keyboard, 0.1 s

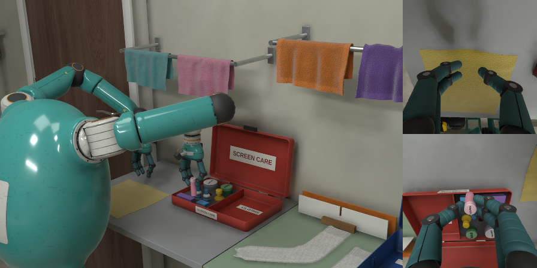R -53 717 1685, -1 100 0, -75 0 66, 12, tips 0 -16 145, 12 14 147, -12 11 146. L -257 774 1926, 0 100 0, 74 0 -67, 29, tips 0 24 146, 12 -22 147, -12 -23 147. Base. Camera 846, -1 31 95, 100 4 0

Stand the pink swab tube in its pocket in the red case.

R> d6 w18 x12 L> x1
